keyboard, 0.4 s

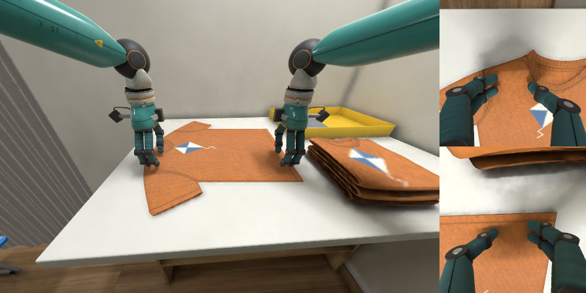R 181 231 353, 0 100 0, 2 0 -100, 49, tips 0 -34 146, 12 33 147, -12 33 147. L -182 231 353, 1 100 1, -1 -1 100, 50, tips 0 34 146, 12 -33 146, -12 -33 146. Base. Head 0 30. Camera 1060, 0 50 87, 100 0 0

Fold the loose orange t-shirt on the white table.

R> f2 L> f3 w1
